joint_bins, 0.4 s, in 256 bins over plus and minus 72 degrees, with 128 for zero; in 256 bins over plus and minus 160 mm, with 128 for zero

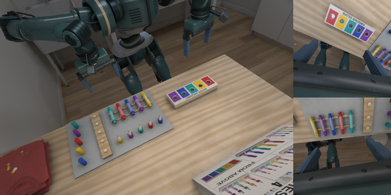R joints 5 105 4 120 -68 90 -142, 324 -380 222, -3 7 -100, -14 -99 -6, 110. L joints 103 12 -87 82 -78 97 -108, 460 -5 244, 0 0 -100, 0 -100 0, 110. Torso joints 364. Base. Camera 829 -492 640, -57 32 -75, 62 77 -14

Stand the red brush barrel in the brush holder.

156 117 95 121 127 133 129 255 128 128 128 128 128 128 128 255 128 128 128 128
